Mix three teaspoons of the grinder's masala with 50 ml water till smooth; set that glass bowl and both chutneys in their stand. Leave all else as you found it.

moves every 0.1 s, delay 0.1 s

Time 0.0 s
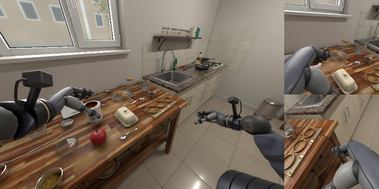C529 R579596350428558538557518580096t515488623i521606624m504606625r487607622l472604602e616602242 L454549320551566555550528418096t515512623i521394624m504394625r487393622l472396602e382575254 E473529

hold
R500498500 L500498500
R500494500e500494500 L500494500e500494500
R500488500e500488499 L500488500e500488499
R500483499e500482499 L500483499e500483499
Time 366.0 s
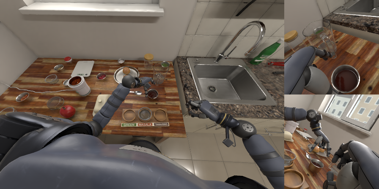C558 R561620301446576536451436559011t518528606i517565608m507543574r490540566l479539559e617595195 L512638348534594494453512412096t515512623i524397625m506394625r490460566l478461559e435627275 E517558

hold
hold
hold
hold
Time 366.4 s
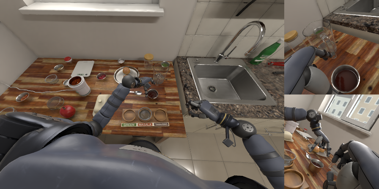C558 R561620301446576536451436559011t518528606i517565608m507543574r490540566l479539559e617595195 L512638348534594494453512412096t515512623i524397625m506394625r490460566l478461559e435627275 E517558

hold
hold
hold
hold
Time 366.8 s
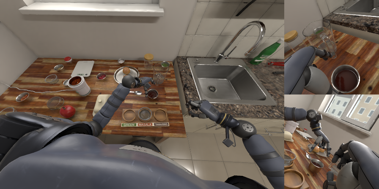C558 R561620301446576536451436559011t518528606i517565608m507543574r490540566l479539559e617595195 L512638348534594494453512412096t515512623i524397625m506394625r490460566l478461559e435627275 E517558

hold
hold
hold
hold
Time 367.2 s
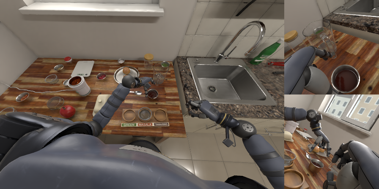C558 R561620301446576536451436559011t518528606i517565608m507543574r490540566l479539559e617595195 L512638348534594494453512412096t515512623i524397625m506394625r490460566l478461559e435627275 E517558

hold
hold
hold
hold
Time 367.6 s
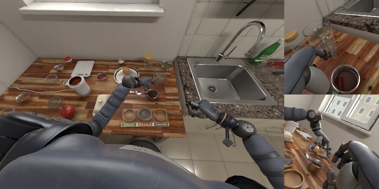C558 R561620301446576536451436559011t518528606i517565608m507543574r490540566l479539559e617595195 L512638348534594494453512412096t515512623i524397625m506394625r490460566l478461559e435627275 E517558

hold
hold
hold
hold
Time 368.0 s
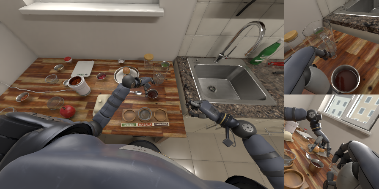C558 R561620301446576536451436559011t518528606i517565608m507543574r490540566l479539559e617595195 L512638348534594494453512412096t515512623i524397625m506394625r490460566l478461559e435627275 E517558

hold
hold
hold
hold
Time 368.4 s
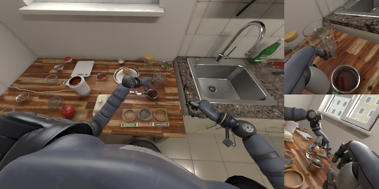C558 R561620301446576536451436559011t518528606i517565608m507543574r490540566l479539559e617595195 L512638348534594494453512412096t515512623i524397625m506394625r490460566l478461559e435627275 E517558

L501507499
L503514498
L506521497
L508525498e498500496
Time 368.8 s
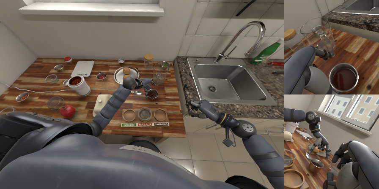C558 R561620301446576536451436559011t518528606i517565608m507543574r490540566l479539559e617595195 L513641348534594494453512412096t515512623i524397625m506394625r490460566l478461559e435627273 E517558

L509525498e494498501
L508522498e496499500
L506517499
L504512499
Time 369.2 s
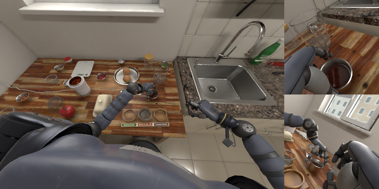C558 R561621301446576536450436559011t518528606i517565608m507543574r490540566l479539559e617595195 L517652347534594494453511412096t515512623i524397625m506394625r490460566l478461559e434627272 E517558

L502506499
L501502500
hold
hold
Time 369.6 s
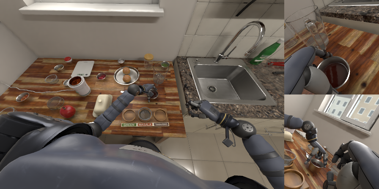C558 R561621301446576536451436559011t518528606i517565608m507543574r490540566l479539559e616595195 L518655347534594494453512412096t515512623i524397625m506394625r490460566l478461559e434627272 E517558

hold
hold
hold
hold
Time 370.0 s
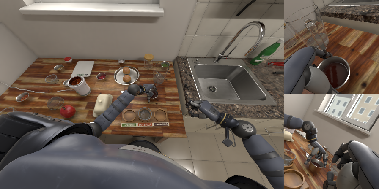C558 R561621301446576536451436559011t518528606i517565608m507543574r490540566l479539559e617595195 L518655347534594494453512412096t515512623i524397625m506394625r490460566l478461559e435627272 E517558

hold
hold
hold
hold
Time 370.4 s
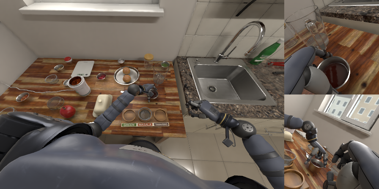C558 R561621301446576536451436559011t518528606i517565608m507543574r490540566l479539559e617595195 L518655347534594494453512412096t515512623i524397625m506394625r490460566l478461559e435627272 E517558

hold
hold
hold
hold
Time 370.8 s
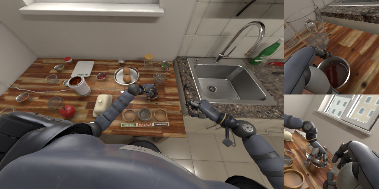C558 R561621301446576536451436559011t518528606i517565608m507543574r490540566l479539559e617595195 L518655347534594494453512412096t515512623i524397625m506394625r490460566l478461559e435627272 E517558

Lt500497501i500501500m500501500
Lt500489501i500508500m500509500
Lt500487501i500510500m500512500
Lt500488500i500497499m500512500
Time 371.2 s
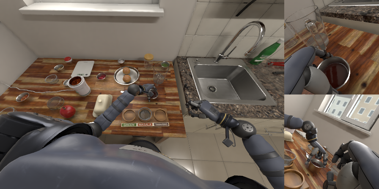C558 R561621301446576536451436559011t518528606i517565608m507543574r490540566l479539559e617595195 L518655347534594494453512412089t515505625i524402626m506399625r490460566l478461559e435627272 E517558

Lt500489500i500492499m500512500
Lt500497500i500503500m500501500
Lt500492501i500513501m500502500r500500498l500499499
Lt501484500i499516500m500506499r500500497l501500497
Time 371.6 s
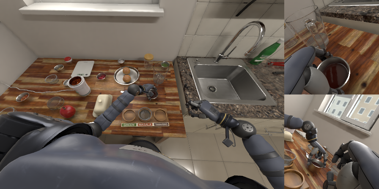C558 R561620301446576536451436559011t518528606i517565608m507543574r490540566l479539559e617595195 L518655347534594494453512412076t515497624i524403626m506408625r490460566l478461559e435627272 E517558

Lt501480500i499511500m500510499l501499497
L500496500r500500497
L500489500t501479498i500510500m500510499r500500497l501499498
L501480498l500500498
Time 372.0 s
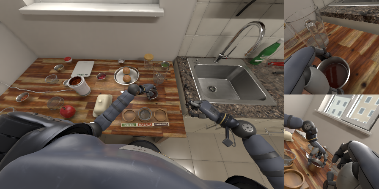C558 R561621301446576536451436559011t518528606i517565608m507543574r490540566l479539559e617595195 L518654347534594494453511412071t515495625i523408625m506410625r490460562l479460556e435627272 E517558

L502474495r500500497l500500498
L506475485500503500500
L512482470500506500500t501479499r500499497l500499498
L516489457500508500500
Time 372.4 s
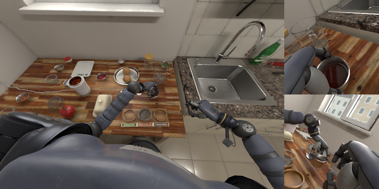C558 R561621301446576536451436559011t518528606i517565608m507543574r490540566l479539559e617595195 L520644342534594494451512414070t515495624i524409625m506410625r490460559l479460554e435627273 E517558

L517490450500510500500
L516490448500510500500r500499498l500499498e497503486
L515491448500510500500e490500494
L512492454499509500500e490499497
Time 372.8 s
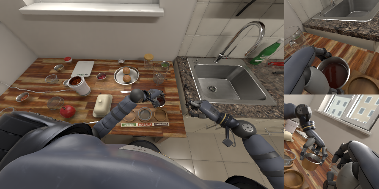C558 R561620301446576536451436559011t518528606i517565608m507543574r490540566l479539559e616595195 L527640321532594489440512421070t515495624i524409625m506410625r490459557l478459552e435628266 E517558

L507494464499507500500i499509501r499498499
L504496479499505500500
L502498491
hold
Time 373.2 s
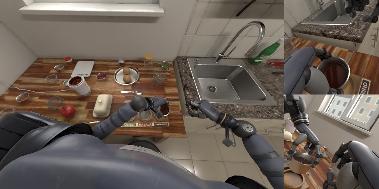C558 R561620301446576536450436559011t518528606i517565608m507543574r490540566l479539559e617595195 L530638307531594486433511427070t515495624i524409625m506410625r490457556l478458551e432628264 E517558

hold
hold
L500501501
L500506500
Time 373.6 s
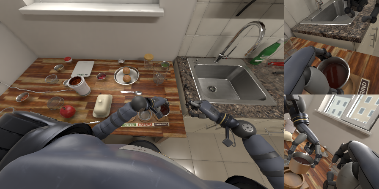C558 R561620301446576536451436559011t518528606i517565608m507543574r490540566l479539559e617595195 L530638307531594485432511427070t515495624i524409625m506410625r490457556l478458551e432628264 E517558

L499512500
L499517499
L499519499
L499520500
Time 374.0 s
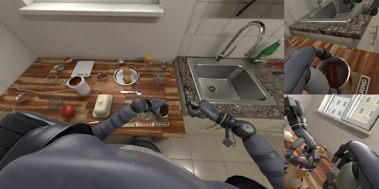C558 R561621301446576536451436559011t518528606i517565608m507543574r490540566l479539559e617595195 L530644307531594485432511427070t515495624i524409625m506410625r490457556l478458551e431628263 E517558

L500519500
L500514500
L500509500
L500504500
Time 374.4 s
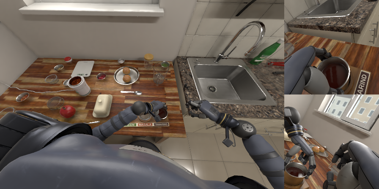C558 R561620301446576536451436559011t518528606i517565608m507543574r490540566l479539559e617595195 L530650307531594485432511427070t515495624i524409625m506410625r490457556l478458551e429628260 E517558

hold
hold
hold
hold
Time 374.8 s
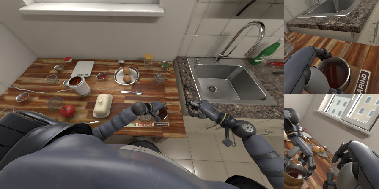C558 R561620301446576536451436559011t518528606i517565608m507543574r490540566l479539559e617595195 L530652307531594485432511427070t515495624i524409625m506410625r490457556l478458551e429628260 E517558

hold
hold
hold
hold
